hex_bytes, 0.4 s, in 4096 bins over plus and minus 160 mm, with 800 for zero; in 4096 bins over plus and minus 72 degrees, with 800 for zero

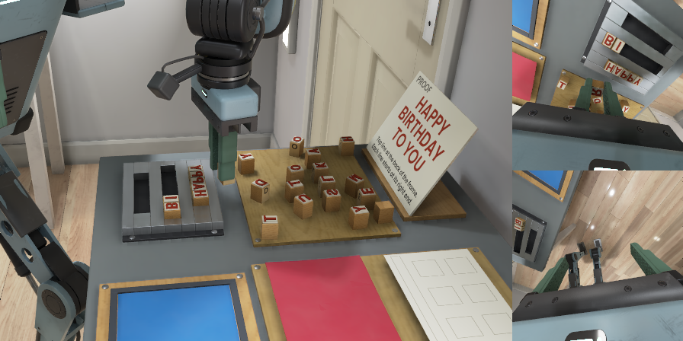R -301 299 564, 0 100 0, -59 0 -81, 110. L -30 418 724, 0 100 0, -40 0 92, 20. Base. Camera 493, 2 51 86, 100 -4 0

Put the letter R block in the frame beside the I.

8008008008008008000009448F07FD8067F6CDBFFB800800800
